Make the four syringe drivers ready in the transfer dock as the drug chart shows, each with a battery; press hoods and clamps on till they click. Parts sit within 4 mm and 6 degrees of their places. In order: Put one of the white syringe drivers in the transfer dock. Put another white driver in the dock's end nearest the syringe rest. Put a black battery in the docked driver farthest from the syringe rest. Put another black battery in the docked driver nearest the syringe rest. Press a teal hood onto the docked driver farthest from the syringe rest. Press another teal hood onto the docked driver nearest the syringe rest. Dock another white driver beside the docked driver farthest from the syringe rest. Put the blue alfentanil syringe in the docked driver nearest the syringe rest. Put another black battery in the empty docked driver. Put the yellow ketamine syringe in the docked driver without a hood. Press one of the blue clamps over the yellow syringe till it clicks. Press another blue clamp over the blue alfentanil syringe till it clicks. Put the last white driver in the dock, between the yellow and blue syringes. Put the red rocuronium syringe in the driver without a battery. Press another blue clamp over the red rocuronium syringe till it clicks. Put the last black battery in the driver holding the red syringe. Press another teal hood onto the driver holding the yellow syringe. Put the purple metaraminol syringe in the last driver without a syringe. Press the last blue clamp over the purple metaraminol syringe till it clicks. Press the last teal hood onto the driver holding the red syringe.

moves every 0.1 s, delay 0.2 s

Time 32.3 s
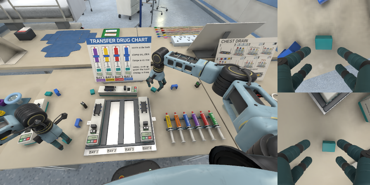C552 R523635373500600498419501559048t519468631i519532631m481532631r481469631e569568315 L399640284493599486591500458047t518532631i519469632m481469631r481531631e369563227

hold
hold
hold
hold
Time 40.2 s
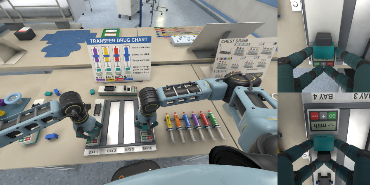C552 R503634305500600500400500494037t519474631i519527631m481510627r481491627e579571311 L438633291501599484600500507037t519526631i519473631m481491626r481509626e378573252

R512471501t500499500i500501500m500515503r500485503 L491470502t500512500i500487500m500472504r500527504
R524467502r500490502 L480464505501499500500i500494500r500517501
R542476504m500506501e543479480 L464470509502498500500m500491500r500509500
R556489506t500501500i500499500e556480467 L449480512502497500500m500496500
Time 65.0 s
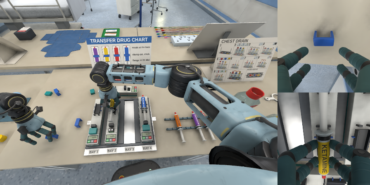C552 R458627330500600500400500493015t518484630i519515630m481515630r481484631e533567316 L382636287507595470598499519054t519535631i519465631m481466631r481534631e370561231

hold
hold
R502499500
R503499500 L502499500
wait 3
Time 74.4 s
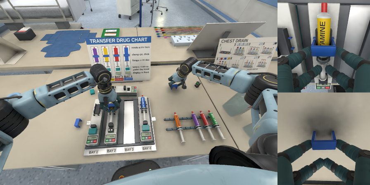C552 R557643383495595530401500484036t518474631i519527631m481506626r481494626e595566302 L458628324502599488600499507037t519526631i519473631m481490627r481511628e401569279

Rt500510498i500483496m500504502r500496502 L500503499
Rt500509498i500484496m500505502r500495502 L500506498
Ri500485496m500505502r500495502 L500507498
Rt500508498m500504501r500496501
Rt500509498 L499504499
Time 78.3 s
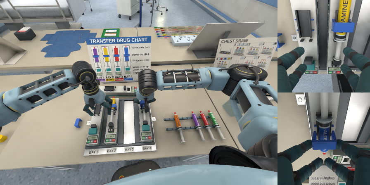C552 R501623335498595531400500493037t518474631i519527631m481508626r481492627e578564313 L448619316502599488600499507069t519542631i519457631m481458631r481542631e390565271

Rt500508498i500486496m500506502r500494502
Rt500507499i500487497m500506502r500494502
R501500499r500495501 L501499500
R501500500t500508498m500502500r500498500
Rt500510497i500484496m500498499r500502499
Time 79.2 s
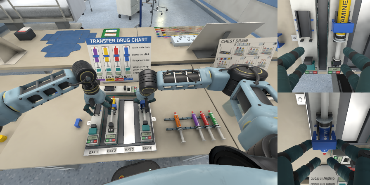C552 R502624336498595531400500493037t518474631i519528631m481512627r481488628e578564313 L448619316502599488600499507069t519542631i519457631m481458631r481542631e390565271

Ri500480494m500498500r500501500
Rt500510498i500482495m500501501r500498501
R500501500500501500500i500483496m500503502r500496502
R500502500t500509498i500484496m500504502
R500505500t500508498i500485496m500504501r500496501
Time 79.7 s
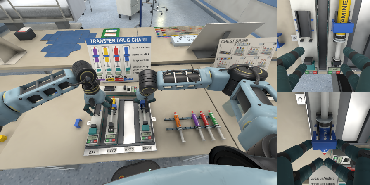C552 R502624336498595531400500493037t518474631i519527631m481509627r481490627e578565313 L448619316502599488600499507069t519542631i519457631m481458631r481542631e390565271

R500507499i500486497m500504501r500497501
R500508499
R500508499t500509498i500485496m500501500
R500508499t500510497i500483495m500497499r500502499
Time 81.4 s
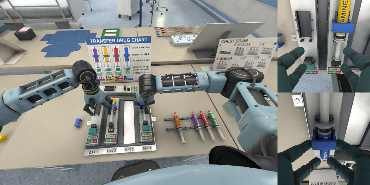C552 R502629336498595531400500494037t518474631i519527631m481512628r481487628e578567312 L448619316502599488600499507069t519542631i519457631m481458631r481542631e390565271

R501502499t500512497i500481495m500498500r500502500
R501498499t500511497i499482495m500501500r500499500
R501496499t500510498i499483496m500503501r500497501
Rt501509498i499485496m500504501r500496501
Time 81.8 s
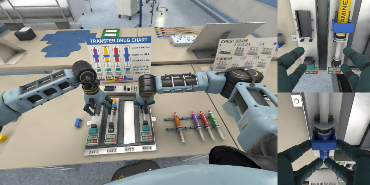C552 R501629336498595531400500494037t518474631i519527631m481508627r481491627e578567312 L448619316502599488600499507069t519542631i519457631m481458631r481542631e390565272

Ri499485496
Ri499485496
Ri499484496r500500501
Rt500511498i499482495m500498500r500502500
Rt500511497i500481494m500497499r500503499
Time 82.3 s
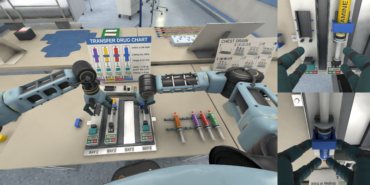C552 R502629336498595531400500494037t519474631i519527631m481511628r481488628e578567312 L448619316502599488600499507069t519542631i519457631m481458631r481542631e390565271

R500498498500501500500t500506499i500490498m500499500r500501500
Rt500500499i500501500m500501500r500499500
R500497498t500498500i500502500m500504501r500496501
Rt500496500i500504500m500506501r500494501
R500492499t500492500i500507500m500515502r500485502
R500484499m500516503r500484503
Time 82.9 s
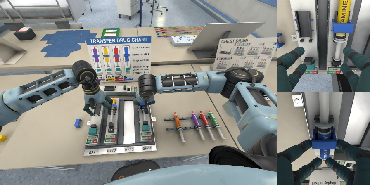C552 R502629336499595531400500494041t519472631i519530632m481512628r481488628e578567312 L448619316502599488600499507069t519542631i519457631m481458631r481542631e390565271

R500476500t500498499i500501499m500515502r500486502
R500472499t500501500r500491502
R500476499i500497500m500506501r500495501
R500484499r500497500
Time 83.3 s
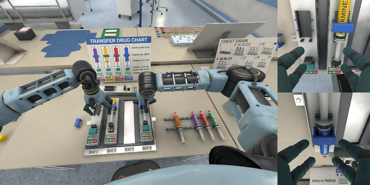C552 R502624336498595531400500495052t519467631i519534631m481528630r481472630e578565313 L448619316502599488600499507069t519542631i519457631m481458631r481542631e390565271

Rr500498500
hold
hold
hold
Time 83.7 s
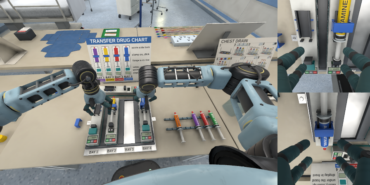C552 R502619336499595531400500495048t519468631i519532631m481532631r481469631e579563313 L448619316502599488600499507069t519542631i519457631m481458631r481542631e390565271

B501499500
B507493500
B516483500
B524474499
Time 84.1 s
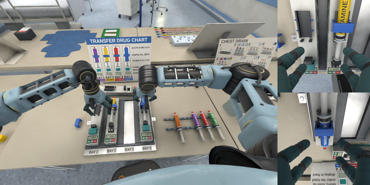C552 R502619336499595531400500495048t519468631i519532631m481532631r481469631e579563314 L448619316502599488600499507069t519542631i519457631m481458631r481542631e391565272

L504501503500500501500 B525474499
B517482499
hold
hold
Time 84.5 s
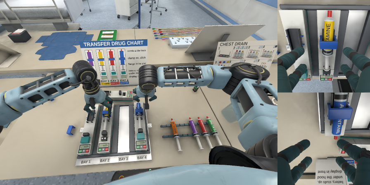C553 R501620335498595530400500495048t519468631i519532631m481532631r481469631e577563311 L447619315501599487600500507069t519542631i519457631m481458631r481542631e388565269

hold
hold
hold
hold
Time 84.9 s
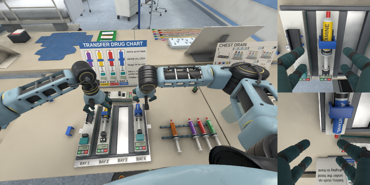C552 R502618336499595531400501495048t519468631i519532631m481532631r481468631e579563314 L448619316502599489600499507069t519542631i519457631m481458631r481542631e391565273

hold
hold
hold
hold
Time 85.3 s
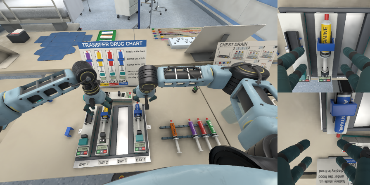C552 R502619336499595531400500495048t519468631i519532631m481532631r481468631e578563313 L448619316501599488600499507069t519542631i519457631m481458631r481542631e390565271

hold
R508501496t500505500i500495500m500495500r500505500 L501501506500498500500
R517502492 L501501513501495500500
R531504486499500500500t500505500i500495500m500495500r500505500 L502502518501489500500
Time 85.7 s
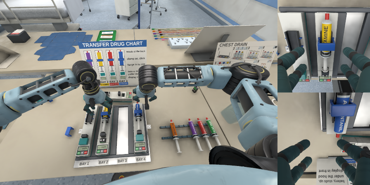C552 R502619336499595531400500495047t519468631i519531631m481531631r481469631e579563313 L448619316502599488600499507069t519542631i519457631m481458631r481542631e390565271

R543506482497500500500t500501500i500498500m500499500r500501500 L502502521502485500500
R554508477495500500500t500508498i500488497m500489497r500511497 L502502521502480501500
R560509474493500499500t500503500i500497500m500497500r500503500 L502502521502478501500
R564510472492500499500t500507498i500489497m500489497r500511497 L502502520502476501500
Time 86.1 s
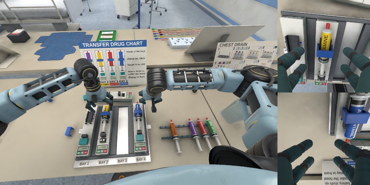C552 R513621331498596529400500494036t519474631i519526631m481526631r481474631e590563307 L448620322503599489598499520069t519542631i519457631m481458631r481542631e393565274

R565510472491500499500t500499501i500503501m500502501r500498501 L502502520502475501500
R566511471491500499500r500497501 L502502519502475501500
R566510471491500499500 L501502520503475501500
R566510471491500499500 L501502520503476501500
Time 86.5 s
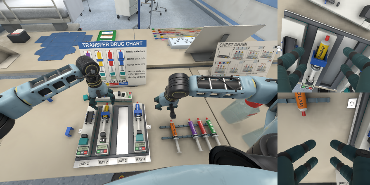C552 R532624323498598521400500494029t519477631i519522631m481522630r481478630e606559291 L449620329504600492589500545069t519542631i519457631m481458631r481542631e396566276

R566510471491500499500 L501502520503476501500
R566510471491500499500 L501503520502476501500
R565510472491500499500 L501503520502475502500
R565510472491500499500e511478437 L501503520502475502500
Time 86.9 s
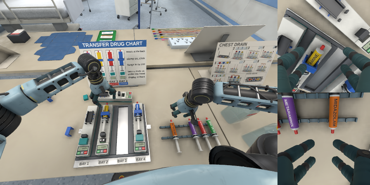C552 R555628314499599511400499494032t519476631i519524631m481524631r481476631e617552271 L449621336505600495573500569069t519542631i519457631m481458631r481542631e399566278

R564510472491500499500 L501502520502475502500
R559513474493500499500 L502502520502475502500
R550517477494500499500 L502502519501475502500
R535520484 L502502520501475502500
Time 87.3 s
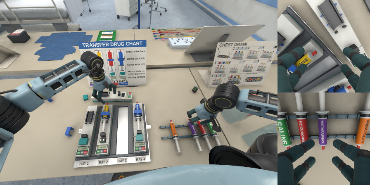C552 R572631307499600503400499494032t519476631i519524631m481524631r481476631e619545252 L450622342504600497555500584069t519542631i519457631m481458631r481542631e403566281

R521521489 L501502520501476502500
R510515495 L500503520502476502500
R504509497 L501504519502476502500
L501507518501476502500
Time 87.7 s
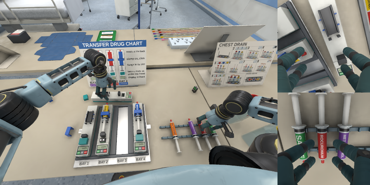C552 R581637303499600500400499493032t519476631i519524631m481524631r481476631e619543248 L450623349502600498531501595069t519542631i519457631m481458631r481542631e409566284

L501511516501477502500
L500516513501481502500
L500518509501486501500
L500515504
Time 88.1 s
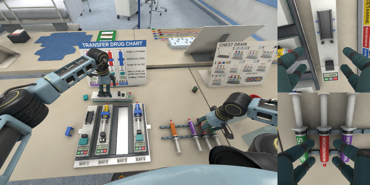C552 R582638303500600500400500493032t519476631i519524631m481524631r481476631e619543248 L451627355500600499505501600069t519542631i519457631m481458631r481542631e415566286

hold
hold
hold
hold
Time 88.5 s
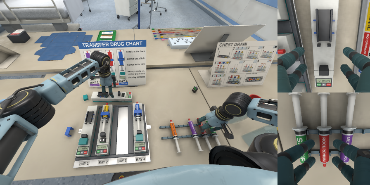C552 R582638302500600500400500493032t519476631i519524631m481524631r481476631e619543248 L451630355500600500500500600069t519542631i519457631m481458631r481542631e417568287

hold
hold
R499499499 L499499499
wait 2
R498508499 L498506499
R498516499500499500500 L498514498
R498522498 L498524498
R499522499 L499529499501499501500
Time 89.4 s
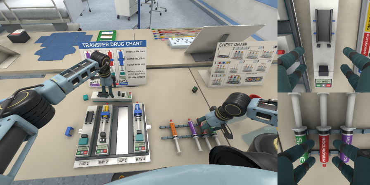C552 R581640303500600500400500493032t519476631i519524631m481524631r481476631e619544250 L450631356500600500500500600069t519542631i519457631m481458631r481542631e417568287

R499516498 L499529499
L499524499
L499516498
hold
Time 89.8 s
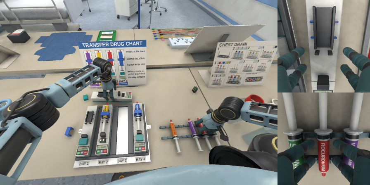C552 R581646302500600500400500493032t519476631i519524631m481524631r481476631e619545253 L450640356499600500500500600069t519542631i519457631m481458631r481542631e420572286

R499500499
hold
hold
hold
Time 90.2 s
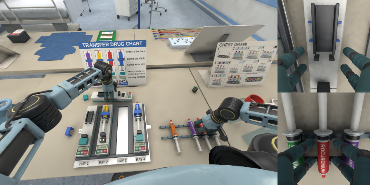C552 R581646302500600500400500493032t519476631i519524631m481524631r481476631e619545254 L450642356499600500500500600069t519542631i519457631m481458631r481542631e420573286

Rt500506500i500494500m500494500r500506500 Lt500495500i500506500m500506500r500494500
Rt500504499i500496499m500496499r500504499 L500499499500501499500t500489500i500512500m500511500r500489500
Rt500512496i500481494m500482494r500518494 Lt500489500
Rt500505500i500495500m500495500r500505500 Lt500493499i500512499m500512499r500488499
Ri500497501 L499500499500500500500t500483496i500526493m500527493r500472493
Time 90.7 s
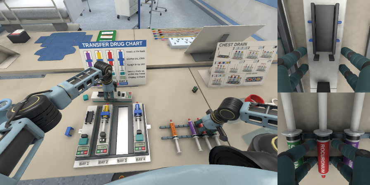C552 R581646302500600500400500493021t519482630i519519630m481518630r481481630e619545254 L450642356500600500500500600053t519535631i519465631m481465631r481535631e420573286

Rt500507498i500489496m500489496r500511496 Lt500473491i500541484m500542483r500458483
Rt500518491i500472485m500473486r500527486 L499499499i500541484m500542483r500458483
Rt500526485i500462474m500462475r500538475 L499497498t500476493i500538486m500539485r500461485
Rt500524486i500463475r500536476 L499488498t500479494i500535488m500535487r500465487
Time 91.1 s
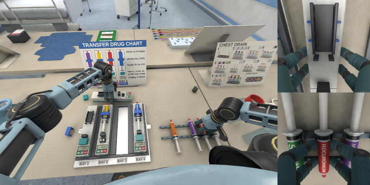C552 R581646302500600500400500493016t519484630i519516630m481516630r481484630e619545254 L450642356500600500500500600049t519532630i519467631m481467631r481532631e420573286

Rt499523487m500464476 L500478497500502500500t500481495i500532489m500533489r500467489
Rr500535477 L501463495500507500500t500482495i500531490m500531490r500469490
L503454492500514500500t500483496i500529491m500530491r500470491
L505450487500520501500
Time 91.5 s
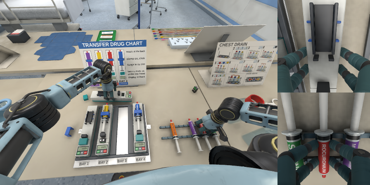C552 R581646302500600500400500493014t518485629i519515630m481515630r481485629e619545253 L450638355500600500502500600050t519533630i519467631m481467631r481533631e418571286

L506453483500523501500r500471491
L508459478499525501500
L510465474499526501500
L512471470499527501500
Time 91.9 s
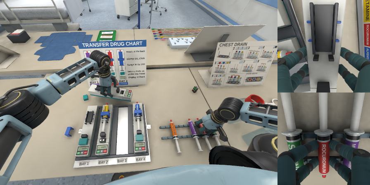C552 R581646302500600500400500493014t518485629i519515630m481515630r481485629e619545253 L452624351499600501524500597050t519533630i519467631m481467631r481533631e412566285

L513476466499527501500
L515482463499527501500
L515486461498526501500
L516491460498526501500
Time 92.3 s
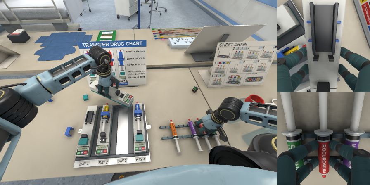C552 R581646302500600500400500493014t518485629i519515630m481515630r481485629e619545253 L456617342498600501550500587050t519533630i519467631m481467631r481533631e407563284

L517494460499527501500
L517497459499527501500
L517498459499527501500
L517499459499527501500
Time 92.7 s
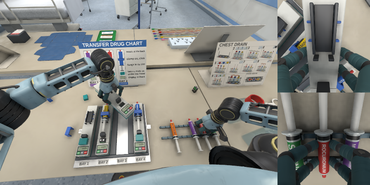C552 R581646302500600500400500493014t518485629i519515630m481515630r481485629e619545253 L461615330496600501572502570050t519533630i519467631m481467631r481533631e403563282

L517500459499527501500
L517503460499526501500
L516506461499526501500
Rt500522489 L514512464500526501500
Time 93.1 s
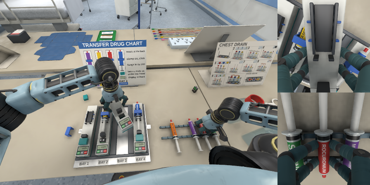C552 R581646302500600500400500493014t518485629i519515630m481515630r481485629e619545254 L467615319495600502588503547050t519533630i519467631m481467631r481533631e402563281

L513519467500526500500
L511530472500524500500
L509537478500522500500
L506538485500516501500
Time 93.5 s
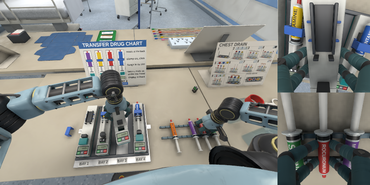C552 R581646302500600500400500493014t518485629i519515630m481515630r481485629e619545254 L471621309495600503598504521050t519533630i519467631m481467631r481533631e402566281

L503533490500510500500
L501521495
L500511497
hold
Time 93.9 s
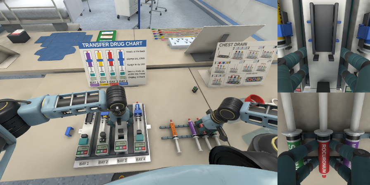C552 R581646302500600500400500493014t518485629i519515630m481515630r481485629e619545254 L473632305495600504600505507050t519533630i519467631m481467631r481533631e403570280

hold
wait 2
L499498498500500501500
L498498498499500501500
L499501498
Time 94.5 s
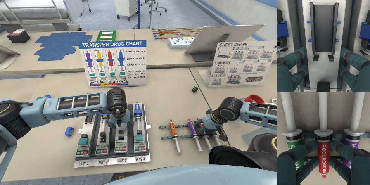C552 R581646302500600500400500493014t518485629i519515630m481515630r481485629e619545254 L473634305495600504600505507050t519533630i519467631m481467631r481533631e403571280

L499503499
L501504499500500501500
hold
L501502497
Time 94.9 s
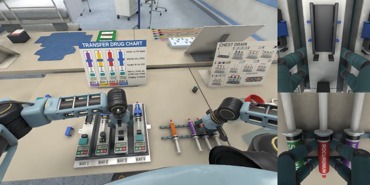C552 R581646302500600500400500493014t518485629i519515630m481515630r481485629e619545254 L473635305494600503600506507050t519533630i519467631m481467631r481533631e403571280

Ri499463475m499463475r499535478 L501503496
L500505496500500499500
L499506498499500498500
L497507500498500497500
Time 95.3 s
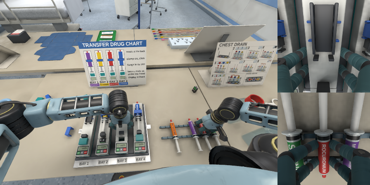C552 R581646302500600500400500493014t518485629i519515630m481515630r481485629e619545254 L473636304494600503600506507050t519533630i519467631m481467631r481533631e404572280

L497507501498500496500
L497506500498500496500
L497504500499500496500
hold
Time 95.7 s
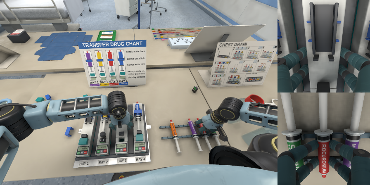C552 R581646302500600500400500493014t518485629i519515630m481515630r481485629e619545254 L472639305498600500600502507050t519533630i519467631m481467631r481533631e403573279

hold
hold
L500498499500500500500
hold
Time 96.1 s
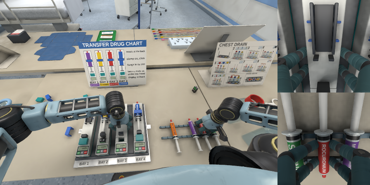C552 R581646302500600500400500493014t518485629i519515630m481515630r481485629e619545254 L472640305499600500600501507050t519533630i519467631m481467631r481533631e402574278

hold
R499490499 L499500499t500487498i500522495m500523494r500477494
R498480499 Lt500496500i500508499m500508499r500492499
R493466500e499496485 L499499499t500501500i500499500m500499500r500501500
R486458501e499497486 L499497499t500503500i500497500m500497500r500503500
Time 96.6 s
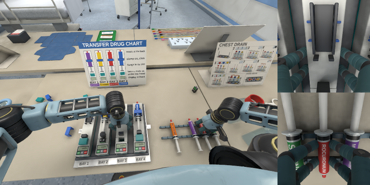C552 R581645302500600500400500493014t518485629i519515630m481515630r481485629e619545253 L472640305499600500600501507050t519533630i519467631m481467631r481533631e402574278

R472458504e500502498 L499490499t500505500i500495500m500495500r500505500
R458464506e500509517 L498480499500499500500t500506500i500494500m500494500r500506500
R444475509e500518538 L494467498499494500500i500496500m500496500
R434484510 L488458498498489500500t500502500r500503500
